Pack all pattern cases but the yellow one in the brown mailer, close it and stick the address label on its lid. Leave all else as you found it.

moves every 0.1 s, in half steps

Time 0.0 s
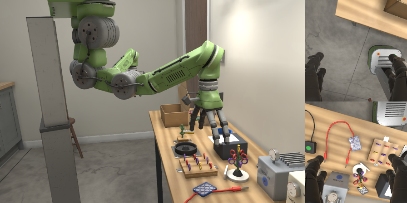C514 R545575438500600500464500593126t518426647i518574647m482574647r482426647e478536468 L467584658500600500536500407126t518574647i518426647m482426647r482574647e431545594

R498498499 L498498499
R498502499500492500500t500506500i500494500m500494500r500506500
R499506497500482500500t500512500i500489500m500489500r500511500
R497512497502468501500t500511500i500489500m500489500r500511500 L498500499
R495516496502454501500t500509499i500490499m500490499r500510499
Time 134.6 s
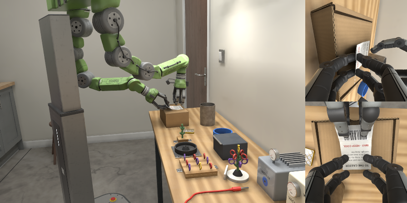C514 R537595623488599499486500599028t519478647i518522646m482522646r482478646e487537574 L519598621578562512561421510000t519506645i518494646m482493646r482504646e395552626

R482530497
R492522500
R496516499
R498514499
R497516497r500501500 Lt500492496i500510495m500511495r500489494
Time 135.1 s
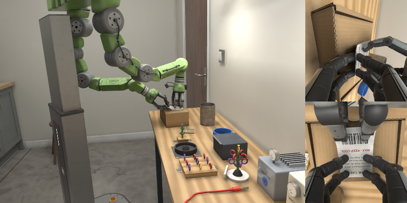C514 R536600624488599499486499599028t519478647i518522646m482521646r482477646e486539573 L519598621578561512561421510000t519506645i518494646m482493646r482505646e395552626

L499498497t500497499i500503499m500504499r500496499
L498496499t500501500i500499500m500499500r500501500
Rm500501502r500502501 L500494500t500501500i500499500m500499500r500501500
L501492498t500502500i500499500m500498500r500502500
Lt500502500i500498500m500498500r500502500
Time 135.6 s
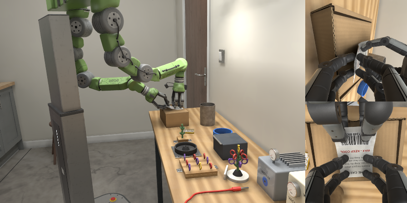C514 R536600623489599499486500599028t519478647i518522646m482521646r482477646e486539573 L519597621578561512561421510001t519508646i518491646m482491647r482507647e395552626

L498496499t500506500i500495499m500494499r500507500
Rr500502501 L496496499t500507500i500493500m500492499r500509500
Rm500502501 Lm500493499
Rt500500499r500503501 L492500498m500495499
Rm500502502 L490500497t500501501m500497499
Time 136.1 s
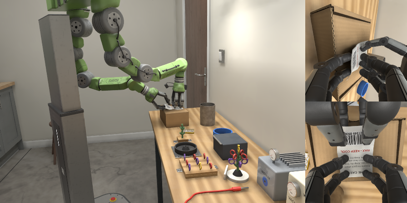C514 R536600623489599499486500599028t519478646i518522646m482521646r482477646e486539573 L519597621578561512560421510015t519515646i518485646m482482647r482516647e394552626

Rr500503502 L490500497
Rt500500501m500503502 L489498496m500499498
L489500496m500500498
Rm500503501 L489500496
L487500496m500500499
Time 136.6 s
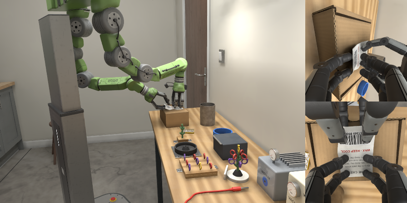C514 R536600623489599499486500599028t519478647i518522646m482522647r482478647e486539573 L518597621578561513560421510016t519516647i518484646m482483646r482516647e393552626

L487500496
L488498498m500501500
L494500500
Rr500502500 L494502500m500501501
L492502498m500501501
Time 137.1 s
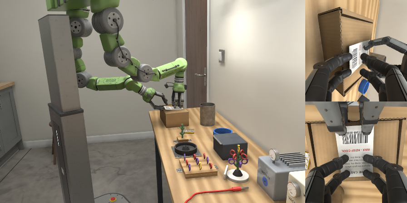C514 R536600623489599499486500599028t519478647i518522646m482522647r482478647e486539573 L515597620578561512561421509016t519516647i518484646m482483646r482516647e391551627

L490500499
L488500498
L484496499
L478494497t500502500i500497500m500498500r500502500
Rr500502500 L470490497t500507500i500493500m500493500r500507500
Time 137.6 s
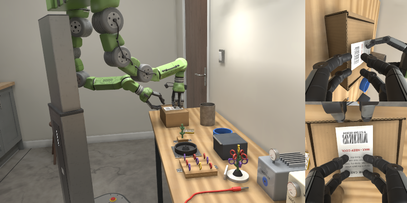C514 R536600623489599499486500599028t519478647i518522646m482522647r482478647e486539573 L510595619578561512561421510018t519517647i518483646m482483647r482517647e387551628

L462486494
L458484493
L458482495
Rm500503501 L466484496
Rr500502501 L478490497
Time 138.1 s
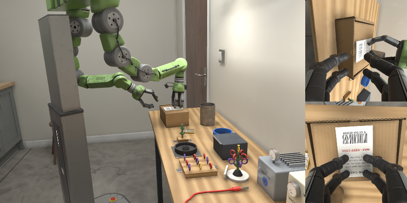C514 R536600623489599499486500599028t519478647i518522646m482522647r482478646e486539573 L499591618578561512561421510029t519523647i518477646m482477647r482523647e377548631

L490496499
hold
hold
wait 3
L504502499
hold
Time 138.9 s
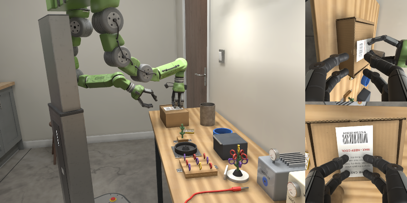C514 R536600623489599499486500599028t519478647i518522646m482522646r482478646e486539573 L498591617578561512561421510030t519523647i518477646m482477647r482523647e376548632

Rm500503501
hold
hold
R494502498499498502500r500501501
R490490497
R480484496501494496500
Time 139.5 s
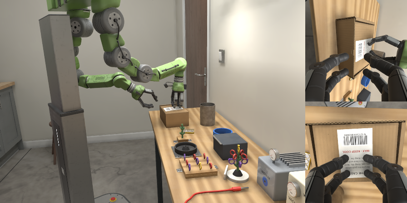C514 R535599623489599498485500599028t519478647i518522646m482524647r482479647e485539573 L499591618578562512561421510030t519523647i518477646m482477647r482523647e376548632

R468484494503492490500m500499500r500499500
R458492493504494489500m500498499r500499499
R458500493502496486500
R466508494502498488500
R475512494501500490500m500499500
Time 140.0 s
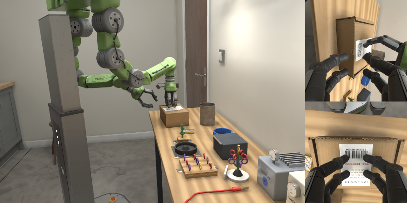C514 R526598622501600500480500598028t519478647i518522646m482523646r482478646e474544566 L498591617578561512561421510030t519523647i518477646m482477647r482523647e376548632

R486518498
R494522498
R500518500
R499516497
R499518497
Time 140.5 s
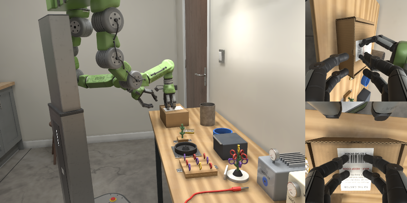C514 R525601622503600501481500598028t519478647i518522646m482522646r482478646e472546565 L498591617578561512561421510030t519523647i518477646m482477647r482523647e376548632

Rr500500501
L504502501
Rt500500499m500501501
hold
hold
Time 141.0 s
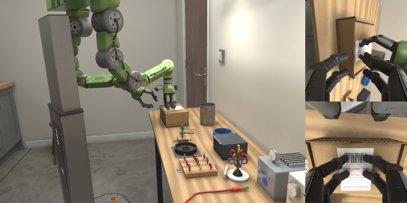C514 R525601622503600501481500598028t519478646i518522646m482521646r482478646e472546565 L498591617578561512561421510030t519523647i518477646m482477647r482523647e376548632

Rt500500501
Rt500500501m500502501
R499516496 L501498503t500502500i500498500m500498500r500502500
R499502496i500500501 L498492512t500508500i500492500m500493500r500508500
R499486496t500496500i500504501m500506501r500497502 L495486523t500513500i500487500m500487500r500513500
R500464494t500491500i500509500m500512501r500489501 L491474537t500516500i500483500m500484500r500516500
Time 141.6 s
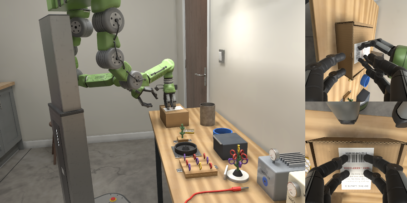C514 R525599621502600500481500598032t519476647i518524647m482525647r482476647e471546565 L498589621578562512561421510049t519533647i518468647m482468647r482532647e374547631

R498444487t500486500i500514500m500514500r500485500 L483466547t500517500i500482500m500482500r500518500
R496432472t500484500i500517500m500515500r500483499 L482462551t500517500i500482500m500482500r500518500
R497426461t500483500i500518500m500516499r500483499 L483466547i500487500
R500428460t500483500i500518500m500517500r500483500 L487474536r500507499
R501438465r500488500 L492484525
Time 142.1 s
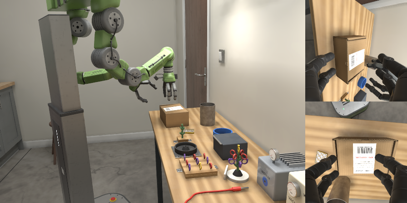C514 R525581613503600501481499598083t519450647i518549647m482549647r482451647e471541562 L494581633578562512561421510089t519552647i518448647m482448647r482552647e368544626

R500454473m500507500 L498490514
R502470482
R499484491
hold
hold
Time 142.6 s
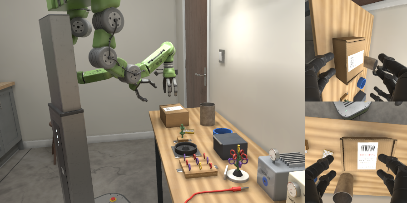C514 R525575610502600501481500598090t519447647i518553647m482553647r482447647e470538560 L494580635578562512561421510090t519552647i518447647m482448647r482553646e368544625

hold
hold
hold
L496500499
hold
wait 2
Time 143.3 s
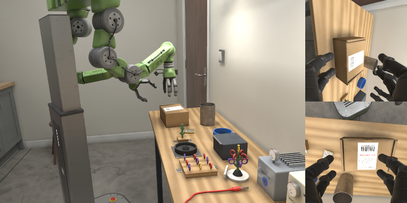C514 R525575610502600500481500598090t519447647i518553647m482553647r482447647e470538560 L493580635578562512561421510090t519552647i518447647m482448647r482553646e367543625

hold
L499498497
hold
hold
hold
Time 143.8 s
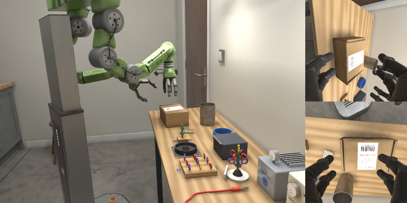C514 R525575610502600500481500598090t519447647i518553647m482553647r482447647e470538560 L493580634578562512561421510090t519552647i518447647m482448647r482553646e368543625

done
